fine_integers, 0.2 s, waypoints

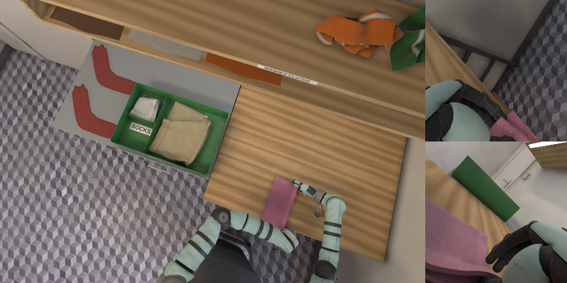R 645 -149 803, 7 42 -90, 28 86 42, 17, tips 12 25 104, 18 55 105, 4 54 105. L 426 -157 803, 21 37 -90, -8 93 36, 18, tips 12 -24 105, 18 -54 105, 4 -55 105. Base. Camera 455 220 2073, 19 8 -98, 38 -93 0
64496,-14868,80347,4647,30258,6901,1702,1229,2482,10399,1791,5470,10495,381,5418,10522,42565,-15672,80281,-583,28621,5518,1781,1237,-2416,10480,1824,-5448,10527,355,-5466,10533,0,0,0

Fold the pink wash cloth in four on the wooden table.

64555,-15213,80333,4647,30258,6899,1721,1227,2526,10452,1791,5517,10484,384,5340,10524,42562,-16022,80314,-583,28621,5517,1784,1243,-2388,10483,1821,-5458,10527,358,-5474,10529,-1,4,0
